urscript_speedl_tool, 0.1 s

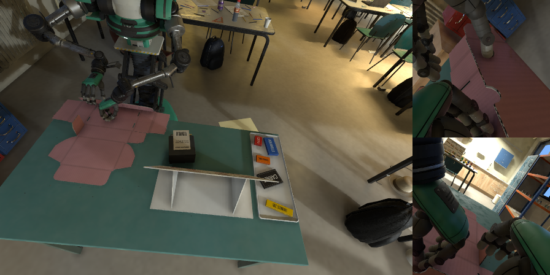R -467 697 734, 6 88 -47, -17 -45 -88, 62, tips 15 7 124, 21 84 125, 4 84 125, -13 85 122, -28 87 109. L -403 759 687, -2 98 -17, 100 1 -6, 0, tips 13 -40 123, 22 -49 124, 4 -50 125, -12 -51 122, -28 -53 109. Base. Camera 1557, 10 78 62, 99 -13 0

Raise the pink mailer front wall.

speedl(in_tool([-0.005, 0.034, 0.068, 0.00, 0.00, 0.00]), a=5) # right
rq_move(136) # right
set_thumb([0.000, 0.000, 0.000]) # right
set_index([0.000, 0.000, 0.000]) # right
set_middle([0.000, 0.000, 0.000]) # right
set_ring([0.000, 0.000, 0.000]) # right
set_little([0.000, 0.000, 0.000]) # right
speedl(in_tool([0.000, 0.000, 0.000, 0.00, 0.00, 0.00]), a=5) # left
rq_move(255) # left
set_thumb([0.000, 0.000, 0.000]) # left
set_index([0.000, 0.000, 0.000]) # left
set_middle([0.000, 0.000, 0.000]) # left
set_ring([0.000, 0.000, 0.000]) # left
set_little([0.000, 0.000, 0.000]) # left
set_base([0.000, 0.000, 0.00])
